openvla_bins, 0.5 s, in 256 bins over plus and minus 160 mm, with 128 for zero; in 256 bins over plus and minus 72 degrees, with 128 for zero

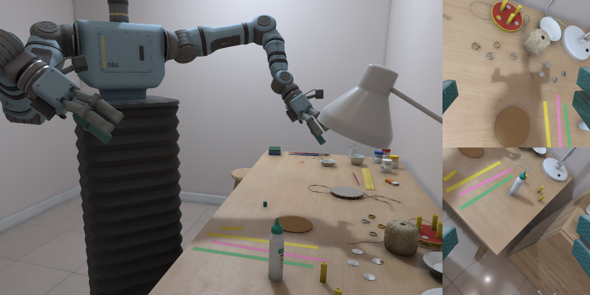R -204 -26 624, 77 60 22, 39 -17 -91, 120. L 312 -28 1010, 49 80 -34, -27 -23 -93, 120. Camera 1183, 0 -98 -21

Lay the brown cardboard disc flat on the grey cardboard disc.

128 128 128 128 128 128 255 121 143 147 112 132 123 255
